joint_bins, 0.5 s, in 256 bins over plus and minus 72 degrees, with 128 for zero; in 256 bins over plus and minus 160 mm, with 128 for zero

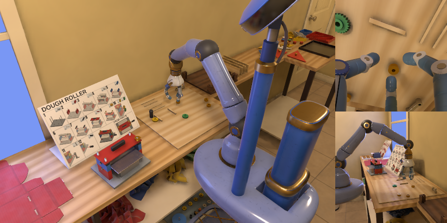R joints -1 36 -16 87 12 58 -8, 568 -92 79, 0 0 -100, 98 -19 0, 41, tips 0 -28 147, 25 14 147, -24 14 147. Torso joints 517. Base. Camera -396 796 909, 62 -53 -58, -66 -75 -1

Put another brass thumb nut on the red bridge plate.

138 136 132 116 126 132 106 72 128 128 128 128 128 128 128 128 128 128 128 128 128
